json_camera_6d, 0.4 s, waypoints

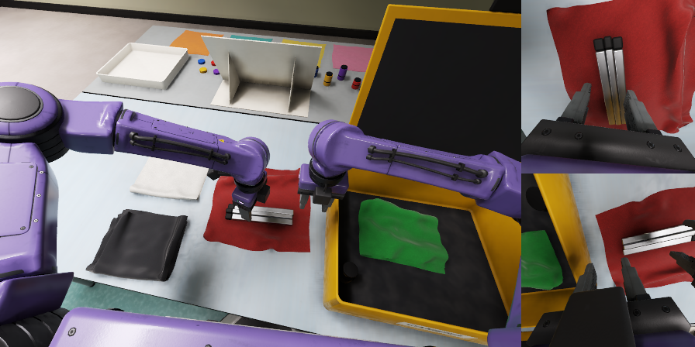R 130 73 563, 1 58 81, -99 -12 10, 42. L -25 91 633, 0 58 82, 42 -74 52, 53. Base. Head 6 54. Camera 643, 0 -58 -81
{"right": {"position": [0.130, 0.073, 0.563], "rotation": [-0.154, 0.803, -0.576, -0.988, -0.121, 0.095], "gripper": 0.042}, "left": {"position": [-0.025, 0.091, 0.633], "rotation": [-0.907, -0.343, 0.246, 0.422, -0.740, 0.523], "gripper": 0.053}, "base": [0.000, 0.000, 0.000], "head": [0.100, 0.950]}

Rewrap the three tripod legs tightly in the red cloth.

{"right": {"position": [0.117, 0.099, 0.562], "rotation": [-0.138, 0.805, -0.577, -0.990, -0.113, 0.080], "gripper": 0.042}, "left": {"position": [-0.068, 0.100, 0.607], "rotation": [-0.666, -0.609, 0.430, 0.746, -0.545, 0.384], "gripper": 0.050}, "base": [0.000, 0.000, 0.000], "head": [0.100, 0.951]}
